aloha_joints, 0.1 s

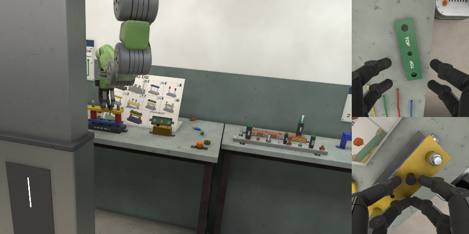R joints -36 6 48 50 132 130 -55, 470 88 124, 1 0 -100, -72 -69 -1, 23, tips 19 -20 147, 18 20 146, -18 6 146, -18 -4 146. L joints 29 -14 48 79 119 149 90, 413 384 126, 0 0 -100, -100 1 0, 56, tips 18 36 146, 18 -36 146, -18 -36 146, -18 36 146. Torso joints 788. Base. Camera -742 -507 499, 94 19 -30, 22 -97 7
[0.510, -0.243, 0.845, 1.371, 2.083, 2.594, 1.564, 0.44, 0.018, 0.036, 0.146, 0.018, -0.036, 0.146, -0.018, -0.036, 0.146, -0.018, 0.036, 0.146, -0.635, 0.102, 0.840, 0.874, 2.312, 2.274, -0.953, 0.18, 0.019, -0.020, 0.147, 0.018, 0.020, 0.146, -0.018, 0.006, 0.146, -0.018, -0.004, 0.146, 0.788, 0.000, 0.000, 0.000]

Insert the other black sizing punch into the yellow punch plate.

[0.510, -0.244, 0.845, 1.371, 2.083, 2.594, 1.564, 0.44, 0.018, 0.036, 0.146, 0.018, -0.036, 0.146, -0.018, -0.036, 0.146, -0.018, 0.036, 0.146, -0.633, 0.094, 0.873, 0.870, 2.288, 2.310, -0.979, 0.18, 0.019, -0.020, 0.146, 0.018, 0.020, 0.146, -0.018, 0.020, 0.147, -0.018, -0.019, 0.146, 0.788, 0.000, 0.000, 0.000]
